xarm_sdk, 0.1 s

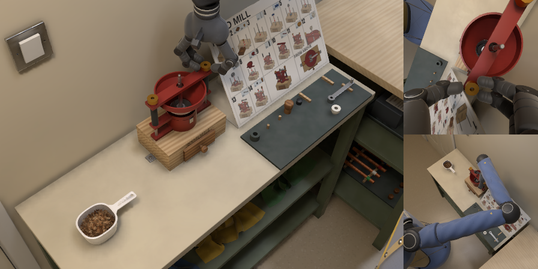R 743 -278 216, 0 -1 -100, 99 17 0, 25, tips 0 -26 158, 15 21 160, -15 23 160. Base. Camera 243 515 1095, 34 -53 -78, -84 -55 0
arm.set_servo_cartesian([742.9, -278.0, 216.1, 180.0, 0.4, 99.6])
arm.set_gripper_position(141)
arm.move_thumb(0.0, -25.5, 158.4)
arm.move_index(15.2, 21.5, 160.4)
arm.move_middle(-15.2, 23.0, 160.5)
base.move(0.0, 0.0, 0.0)

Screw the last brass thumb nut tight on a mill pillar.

arm.set_servo_cartesian([743.7, -278.3, 216.5, 180.0, 0.2, 123.9])
arm.set_gripper_position(146)
arm.move_thumb(0.0, -25.7, 158.5)
arm.move_index(15.2, 22.6, 160.3)
arm.move_middle(-15.2, 23.8, 160.0)
base.move(0.1, 0.0, 0.0)
